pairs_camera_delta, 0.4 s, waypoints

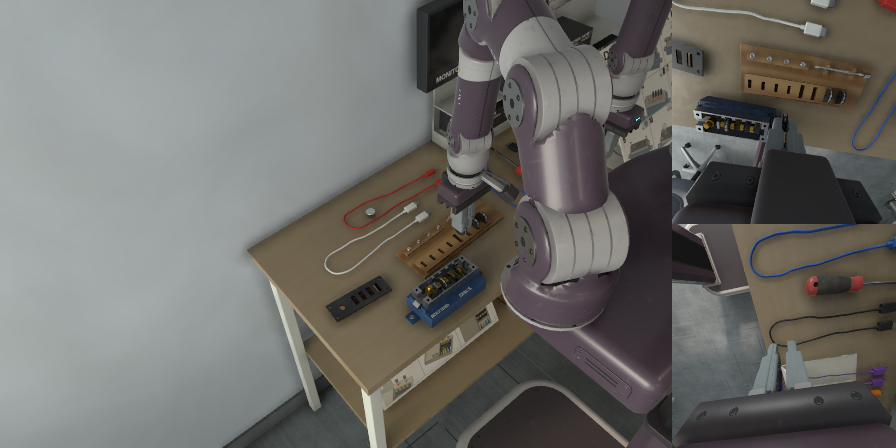R 570 -156 1183, 11 69 72, -59 -54 60, 12. L 251 -4 1100, 11 66 74, 79 -51 34, 8. Base. Camera 940, -11 -68 -73

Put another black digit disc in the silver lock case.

R: position x=+0 y=+0 z=-1 rotation rx=+0.8 ry=+0.2 rz=-0.2 | L: position x=-31 y=+68 z=-45 rotation rx=-0.7 ry=+0.5 rz=+0.7 grip=-8 | base forward=+1 left=+0 turn_left=+0.0
